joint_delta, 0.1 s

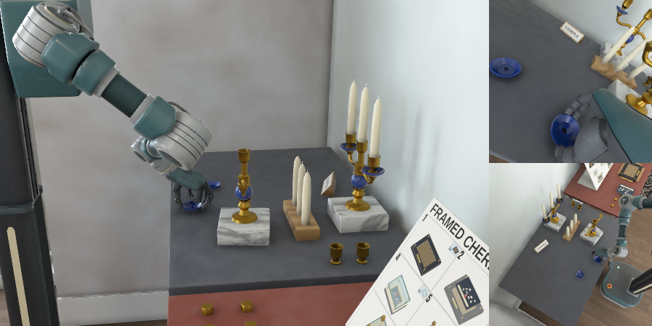R joints 53 11 -116 106 6 -83 123, 338 120 23, 1 16 -99, 100 -3 1, 50, tips 15 13 124, 24 78 126, 6 78 126, -10 40 60, -21 39 55. Torso joints 827. Base. Camera 341 -1331 671, 9 93 -34, 99 -10 -1

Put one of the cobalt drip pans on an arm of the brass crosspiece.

R529509516548528470489485t500513499i499494500m500493499r500501498l500500499
